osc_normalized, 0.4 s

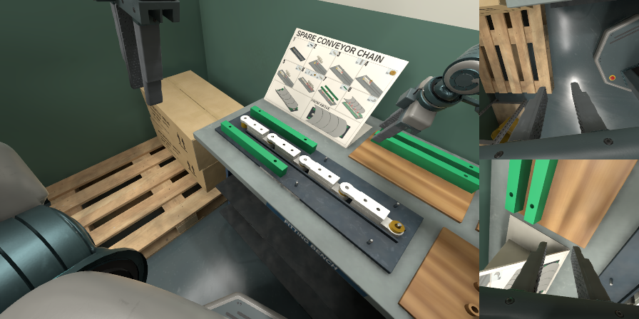R 733 -144 118, 38 17 -91, -92 19 -35, 40. L 338 308 345, -5 22 -98, -34 -92 -19, 40. Base. Head 26 48. Camera 125 35 512, 61 29 -74, 43 -90 0

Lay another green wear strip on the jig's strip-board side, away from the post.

[0.264, -0.434, -0.197, 0.392, 0.272, -0.155, 0.37, 0.000, -0.003, 0.001, 0.000, 0.000, 0.000, 0.38, 0.000, 0.000, 0.000, 0.000, 0.000]
